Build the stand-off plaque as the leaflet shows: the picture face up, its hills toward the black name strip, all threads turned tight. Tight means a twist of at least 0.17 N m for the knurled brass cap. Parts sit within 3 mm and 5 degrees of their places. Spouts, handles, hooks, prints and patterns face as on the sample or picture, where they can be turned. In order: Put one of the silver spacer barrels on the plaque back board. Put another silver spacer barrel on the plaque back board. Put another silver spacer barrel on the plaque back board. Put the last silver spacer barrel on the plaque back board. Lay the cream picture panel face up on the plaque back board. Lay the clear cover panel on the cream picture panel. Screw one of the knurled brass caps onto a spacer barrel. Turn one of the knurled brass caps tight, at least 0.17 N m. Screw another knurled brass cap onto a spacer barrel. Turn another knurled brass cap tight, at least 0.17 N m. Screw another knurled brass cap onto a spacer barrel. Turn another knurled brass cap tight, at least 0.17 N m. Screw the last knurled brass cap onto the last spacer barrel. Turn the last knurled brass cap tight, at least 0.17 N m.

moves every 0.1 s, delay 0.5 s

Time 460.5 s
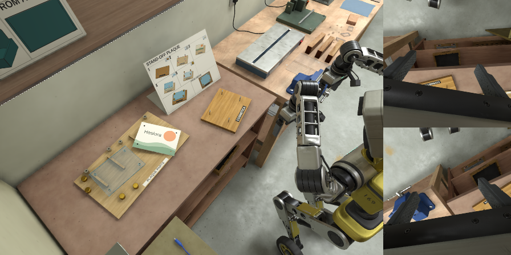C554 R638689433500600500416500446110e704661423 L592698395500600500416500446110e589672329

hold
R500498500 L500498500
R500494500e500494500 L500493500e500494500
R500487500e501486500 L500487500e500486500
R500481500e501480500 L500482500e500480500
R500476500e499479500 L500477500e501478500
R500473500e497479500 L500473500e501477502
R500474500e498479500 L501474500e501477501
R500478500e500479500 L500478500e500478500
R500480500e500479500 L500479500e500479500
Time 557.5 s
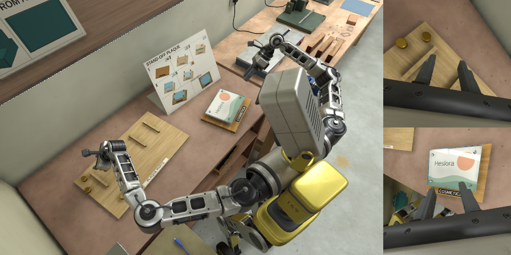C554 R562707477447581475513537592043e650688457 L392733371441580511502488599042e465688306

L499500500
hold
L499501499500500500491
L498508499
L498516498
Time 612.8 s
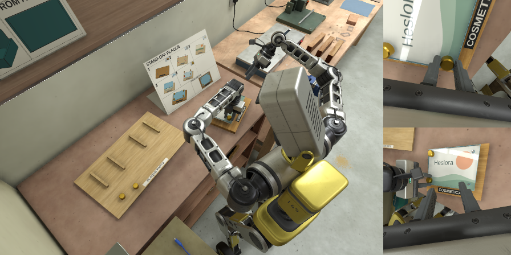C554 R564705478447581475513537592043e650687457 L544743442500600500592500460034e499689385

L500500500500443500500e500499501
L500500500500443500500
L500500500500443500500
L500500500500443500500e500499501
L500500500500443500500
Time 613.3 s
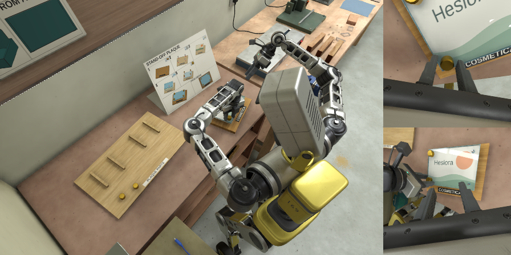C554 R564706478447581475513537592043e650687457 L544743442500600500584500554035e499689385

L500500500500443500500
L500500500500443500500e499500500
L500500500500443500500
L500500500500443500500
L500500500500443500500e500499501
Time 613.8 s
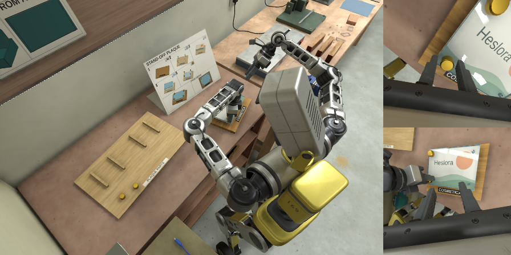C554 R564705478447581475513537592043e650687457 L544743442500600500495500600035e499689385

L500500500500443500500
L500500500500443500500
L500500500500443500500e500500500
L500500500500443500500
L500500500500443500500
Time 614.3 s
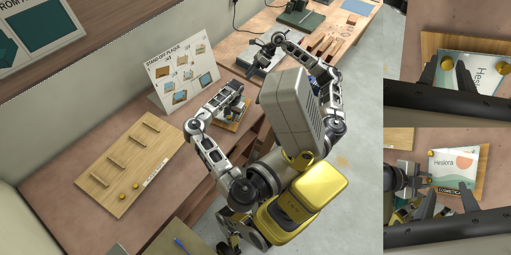C554 R564705478447581475513537592043e650687457 L544743442500600500411500546035e499690385

L500500500500443500500e499499500
L500500500501443500500
L500500500501443500500
L500500500500443500500e500500500
L500500500500443500500
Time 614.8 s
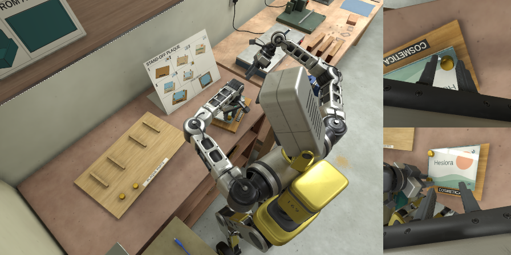C554 R564705478447581475513537592043e650687457 L544743442500600500416500446035e500689386

L500500500500445500500
L500500500500455500500e499499500
L500500500500467500500
L500500500500482500500
hold
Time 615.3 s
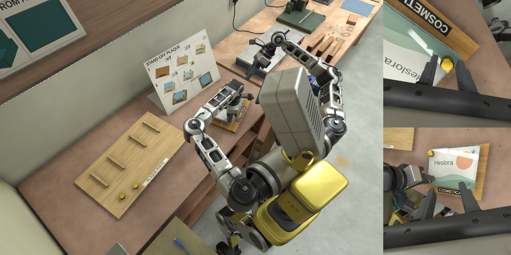C554 R563705478447581475513537592043e650687457 L544743442500600500505500400035e499689385

hold
L500500500500516500488
L500500500500533500500
L500500500500546500500
L500500500500553500497e499498500
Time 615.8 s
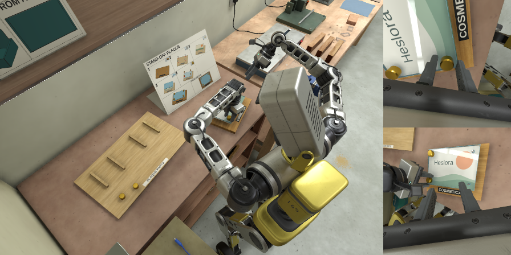C554 R564705478447581475513537592043e650687457 L544743442500600500562500421035e500689386

L500500500500556500500
L500500500500557500500
L500500500500557500500
L500500500500557500500e499498500
L500500500500557500500
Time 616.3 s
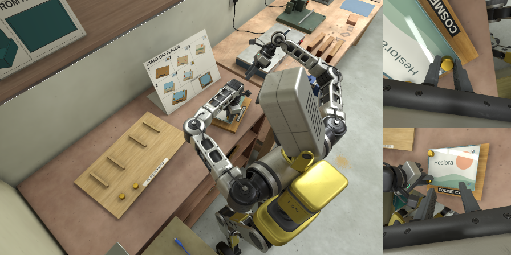C554 R564705478447581475513537592043e650687457 L544743442500600500515500401024e500690386

L500500500500557500500
L500500500500557500500
L500500500500557500500e500498501
L500500500500557500500
L500500500500557500500
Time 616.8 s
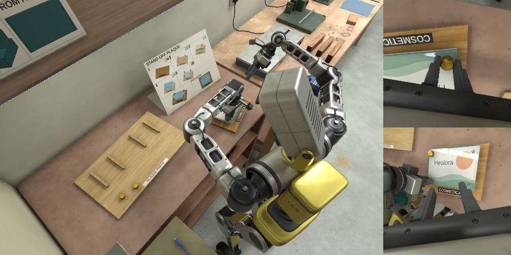C554 R564705478447581475513537592043e650687457 L544743442500600500422500437024e499689385

L500500500500557500500
L500500500500557500500e500498501
L500500500500557501500
L500500500500557501500
L500500500500557500500
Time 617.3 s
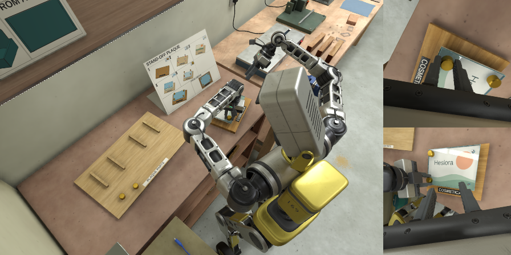C554 R564705478447581475513537592043e650687457 L544743442500600500407500536024e499689385

L500500500500557500500e500498501
L500500500500557500500
L500500500500557500500
L500500500500557500500
L500500500500557500500e500498501
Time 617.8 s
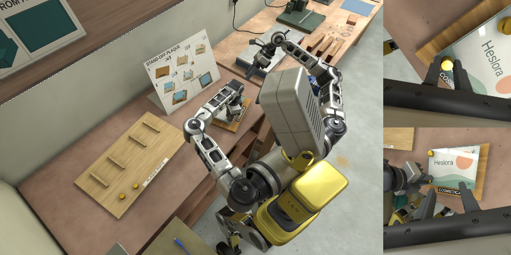C554 R564706478447581475513537592043e650687457 L544743442500600500484500599024e499689385

L500500500500557500500
L500500500500557500500
L500500500500557500500
L500500500500555500500e500498501
L500500500500546500500
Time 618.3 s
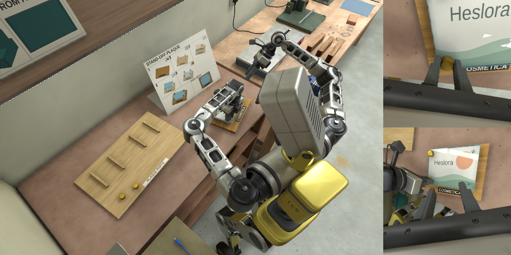C554 R564706478447581475513537592043e650687457 L544743442500600500578500563024e499690385

L500500500500533500500
L500500500500518500500
hold
hold
hold
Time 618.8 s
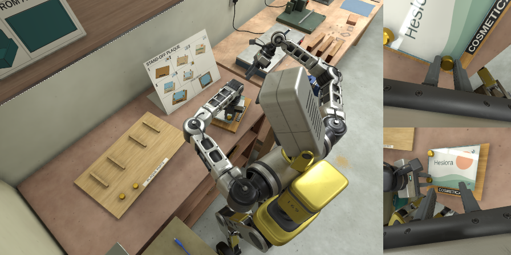C554 R564705478447581475513537592043e650687457 L544743442500600500594500467024e499689385

L500500500500484500511
L500500500500467500500
L500500500500454500500e500498501
L500500500500447500500
L500500500500444500500
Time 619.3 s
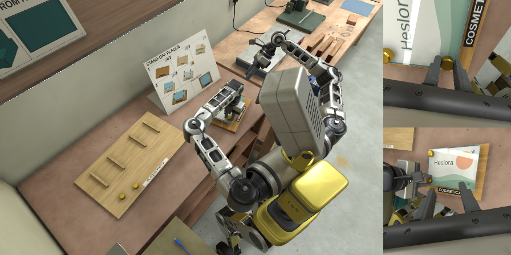C554 R564705478447581475513537592043e650687457 L544743442500600500585500447024e499689385

L500500500500443500500
L500500500500443500500e500498501
L500500500500443500500
L500500500500443500500
L500500500500443500500
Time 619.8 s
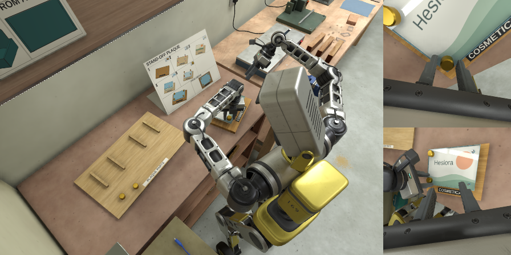C554 R564705478447581475513537592043e650687457 L544743442500600500599500516035e499689385

L500500500500443500500e501498502
L500500500500443500500
L500500500500443500500
L500500500500443500500
L500500500500443500500e500498501
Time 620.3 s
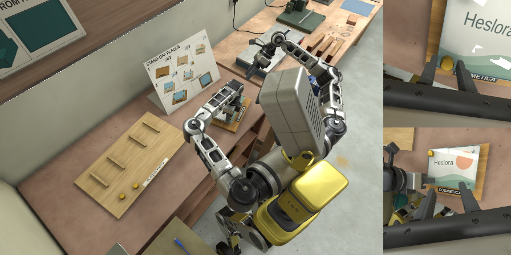C554 R564706478447581475513537592043e650687457 L544743442500600500536500593035e499689385

L500500500500444500500
L500500500500444500500
L500500500500443499500
L500500500500443499500e500499501
L500500500500443500500
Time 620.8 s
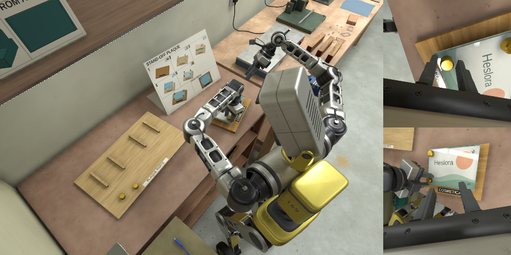C554 R564705478447581475513537592043e650687457 L544743442500600500437499578035e499690385

L500500500500443500500
L500500500500443500500
L499500500500443500500e500498501
L500500500500443500500
L500500500500443500500
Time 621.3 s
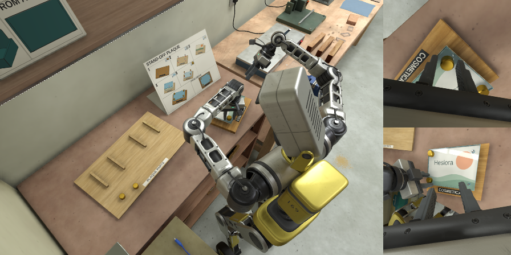C554 R564706478447581475513537592043e650687457 L544743442500600500401500485035e499690385

L500500500500443500500
L500500500500443500500e500497501
L500500500500445500500
L500500500500455500500
L500500500500467500500
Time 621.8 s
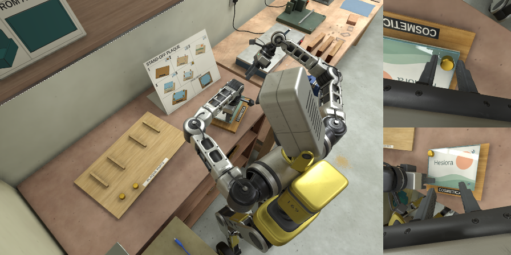C554 R564705478447581475513537592043e650687457 L544743442500600500463500407035e499689385

L500500500501482500500
hold
L500500500500499500500
hold
hold
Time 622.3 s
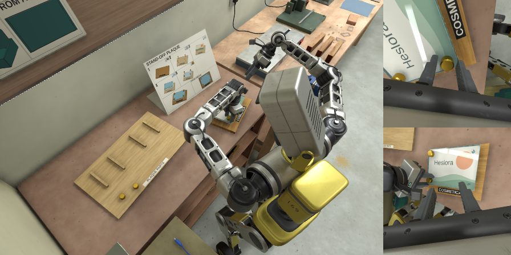C554 R564705478447581475513537592043e650687457 L544743442500600500553500415035e500689386

L500500500500504500488
L500500500500510500500
L500500500500528500500
L500500500500546500497
L500500500500555500500e499497500
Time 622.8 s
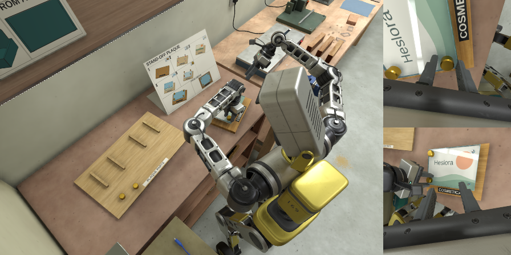C554 R564706478447581475513537592043e650687457 L544743442500600500562500421035e499690385

L500500500500556500496
L500500500500556500508
L500500500500557500500
L500500500500557500500e499498500
L500500501500556500500
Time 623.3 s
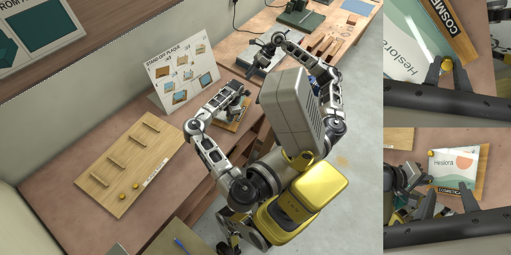C554 R564706478447581475513537592043e650687457 L544743442500600500517500401023e499690385

L500500501500556500500
L500500501500557500500
L500500501500557500500e500498500
L500500501500557500500
L500500501500556500500
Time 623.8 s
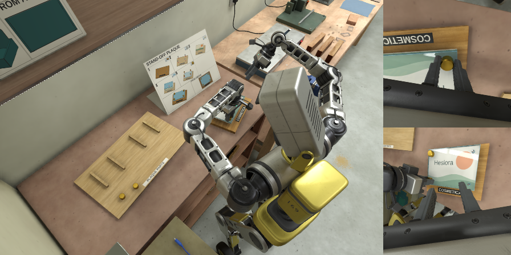C554 R564705478447581475513537592043e650687457 L544743442500600500424500435023e499689385

L500500501500556500500
L500500501501557500500e499498500
L500500501501557500500
L500500501500557500500
L500500501500556500500
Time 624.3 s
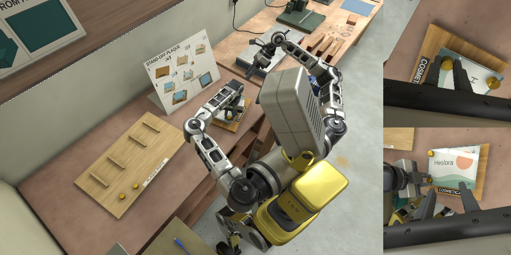C554 R564705478447581475513537592043e650687457 L544743442500600500406500533023e499689385

L500500500500556500500e499498500
L500500500500557500500
L500500500500557500500
L500500500500557500500
L500500500500556500500e500498501
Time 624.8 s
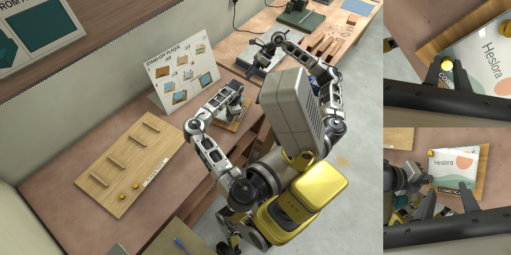C554 R564705478447581475513537592043e650687457 L544743442500600500471500596023e499689385

L500500500500556500500
L500500500500557500500
L500500500500556500500
L500500500500548500500
L500500500500539500492e500497501
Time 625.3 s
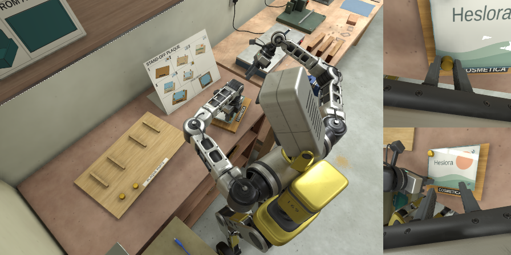C554 R564705478447581475513537592043e650687457 L544743442500600500575500566023e499690385

L500500500500530500500
L500500500500524500504
L500500500500516500500
L500500500500510500500
hold
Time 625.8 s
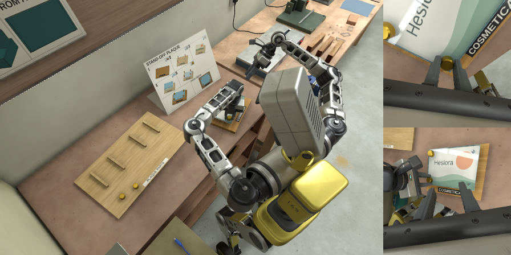C554 R564705478447581475513537592043e650687457 L544743442500600500597500478023e499690385

hold
hold
hold
hold
L500500500500497500512
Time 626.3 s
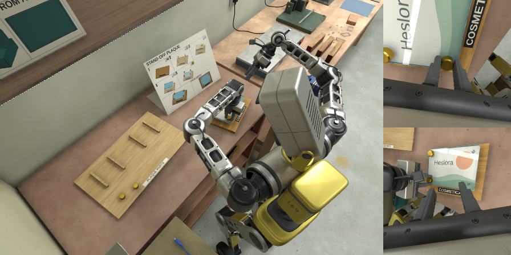C554 R564705478447581475513537592043e650687457 L544743442500600500585500447023e499689385

L500500500500490500500
L500500500500473500500
L500500500500456500500e500498501
L500500500500447500500
L500500500500445500500
L500500500500445500500
L500500500500445500500e499498500
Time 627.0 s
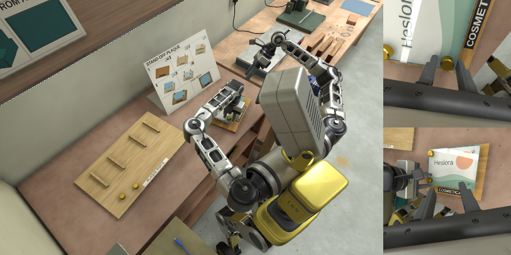C554 R564705478447581475513537592043e650687457 L544743442500600500588500452035e499689385

L500500500500445500500
L500500500500445500500
L500500500500445500500
L500500500500446500500e499499500
L500500500500446500500
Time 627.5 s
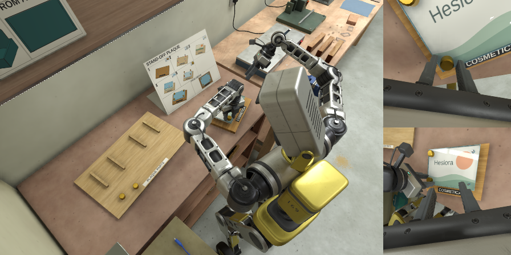C554 R564706478447581475513537592043e650687457 L544743442500600500587500550035e499690385

L500500500500447500500
L500500500500456500500
L500500500500467500500
L500500500500482500500
hold
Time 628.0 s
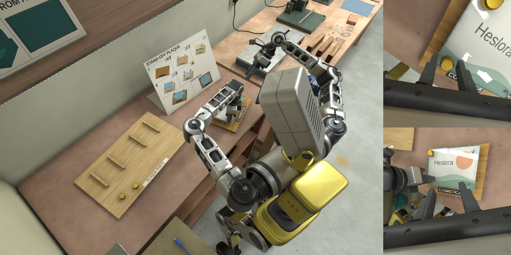C554 R564706478447581475513537592043e650687457 L544743442500600500505500600035e499689385

hold
L500500500500507500487e499496500
L500500500500516500500
L500500500500533500500
L500500500500548500500
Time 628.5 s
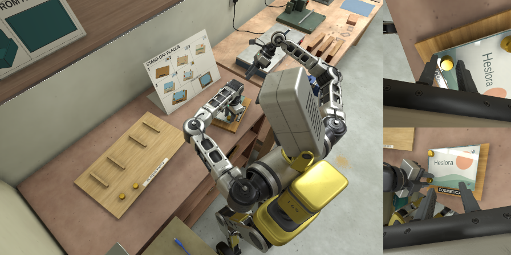C554 R564705478447581475513537592043e650687457 L544743442500600500447500585035e499690385

L500500500500555500500
L500500500500557500500e500497501
L500500500500557500500
L500500500500557500500
L500500501500557500500
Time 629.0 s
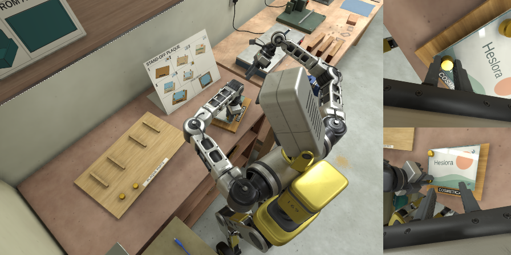C554 R564705478447581475513537592043e650687457 L544743442500600500480500598024e499689385

L500500501500557500500
L500500501500557500500e500497500
L500500501500556500500
L500500501501548500500
L500500501501539500492
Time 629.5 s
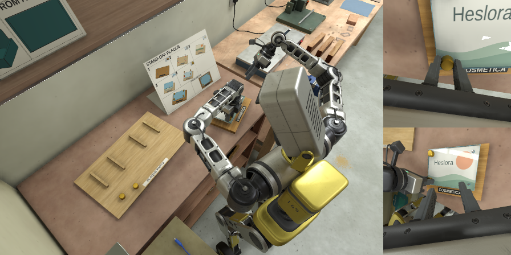C554 R564705478447581475513537592043e650687457 L544743442500600500567500575024e499689385

L500500501500531500500
L500500501500524500500
L500499501500516500500
L500499501500510500500
hold
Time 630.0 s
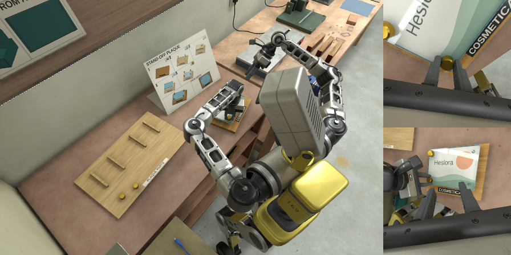C554 R564705478447581475513537592043e650687457 L544743442500600500598500478024e499689385

hold
hold
L500499501501484500512e499496500
L500499501501467500500
L500500500500454500500
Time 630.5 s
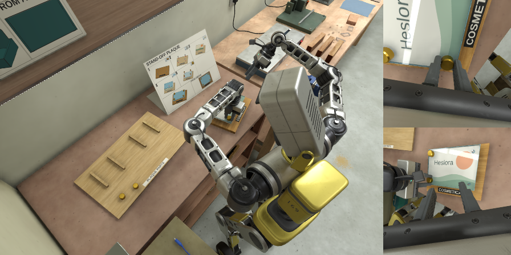C554 R564705478447581475513537592043e650687457 L544743442500600499585500447023e500690386

L500501500500447500500
L500500500500444500500e499499500
L500500500500443500500
L500500500500443500500
L500500500500443500500e499499500
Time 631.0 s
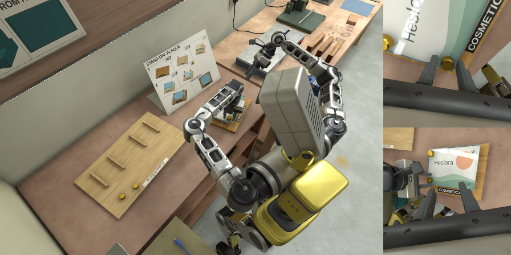C554 R564705478447581475513537592043e650687457 L544743442500600500597500475035e499689385

L500500499500443500500
L500500500500443500500
L500500500500443500500
L500500500500443500500e499498500
L500500500500443500500
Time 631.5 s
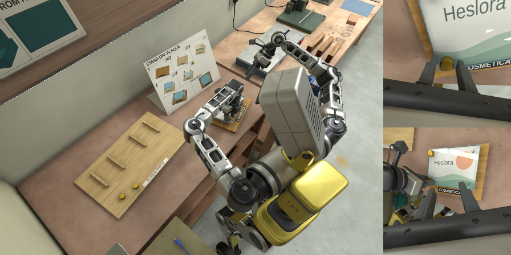C554 R564705478447581475513537592043e650687457 L544743442500600500571500571035e499690385

L500500500500443500500
L500500500500443500500
L500500500500443500500e499498500
L500500500500443500500
L500500500500443500500
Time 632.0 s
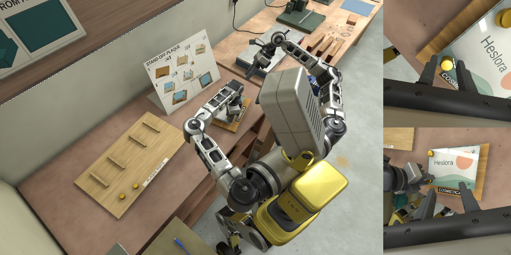C554 R564706478447581475513537592043e650687457 L544743442500600500474500597035e499690385

L500500500500443500500
L500500500500443500500e500499500
L500500500500444500500
L500500500500444500500
L500500500500443500500e500501500
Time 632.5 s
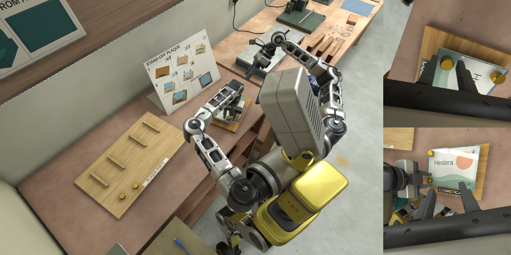C554 R564705478447581475513537592043e650687457 L544743442500600500403500526035e499689385

L500500500501443500500
L500500500501443500500e499497500
L500500500500443499500
L500500500500443500500
L500500500500445500500
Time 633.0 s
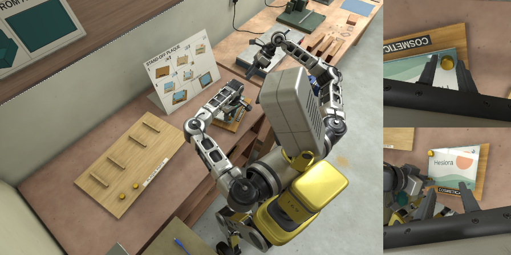C554 R564706478447581475513537592043e650687457 L544743442500600500429499430035e500690386

L500500500500455500500
L500500500500467500500e499499499
L500500500500482500500
hold
L500500500500499500500
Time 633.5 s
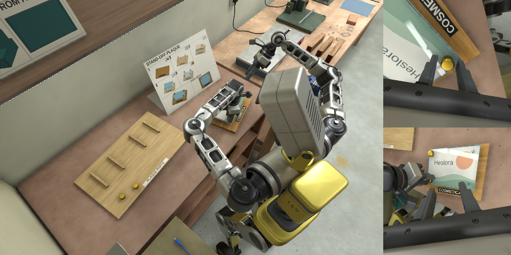C554 R564706478447581475513537592043e650687457 L544743442500600500525500403035e500690385

hold
hold
L500500500500516500487
L500500500500533500500
L500500500500545500500
